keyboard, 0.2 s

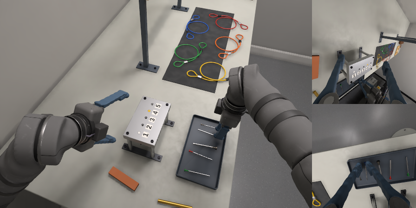R 216 617 336, 0 100 1, -37 1 -93, 13. L -116 492 317, 31 71 64, 31 -71 64, 124. Camera 650, 0 80 59, 100 0 0

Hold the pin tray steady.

R> f1 s1 x3
